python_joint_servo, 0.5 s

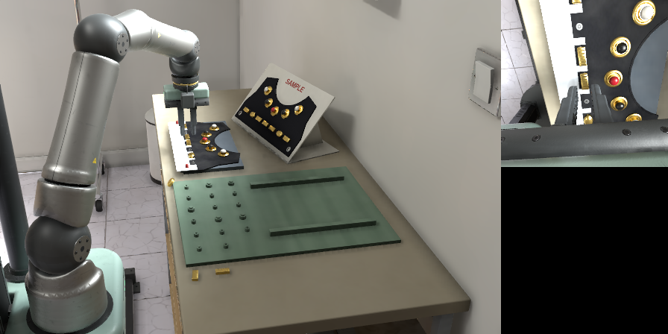R joints -55 25 4 87 -2 68 -30, 325 461 57, 0 0 -100, 100 0 0, 17. Torso joints 321. Camera 213 -959 671, 17 87 -45, 98 -19 0
arm.servo_j([-0.964, 0.435, 0.071, 1.520, -0.029, 1.188, -0.530])
arm.gripper.move(0.017)
torso.move(0.321)

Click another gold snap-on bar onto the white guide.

arm.servo_j([-0.920, 0.199, 0.001, 1.789, -0.006, 1.152, -0.626])
arm.gripper.move(0.020)
